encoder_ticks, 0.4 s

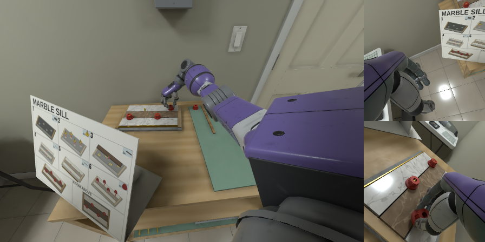R joints 88 42 -10 37 66 -92 -77, 587 -455 60, 0 0 -100, 61 80 0, 15, tips 15 30 124, 23 58 126, 6 61 125, -10 43 56. L joints 150 28 -80 34 90 -115 -19, 558 292 435, -37 20 -91, -79 44 42, 30, tips 15 -24 125, 23 -69 125, 6 -69 125, -10 -40 66. Torso joints 391. Base. Head -49 41. Camera 155 -63 458, 50 -56 -66, -75 -66 0
3045,2529,1938,2468,2801,1007,1169,15,15,30,124,23,58,126,6,61,125,-10,43,56,3758,2363,1141,2436,3074,739,1829,30,15,-24,125,23,-69,125,6,-69,125,-10,-40,66,391,0,0,2048,1496,2518

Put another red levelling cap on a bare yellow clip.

2993,2540,1962,2539,2804,1034,1248,0,18,58,113,20,40,118,6,50,120,-10,43,56,3758,2363,1141,2436,3074,739,1830,30,15,-24,125,23,-69,125,6,-69,126,-10,-40,66,391,0,0,2048,1497,2518
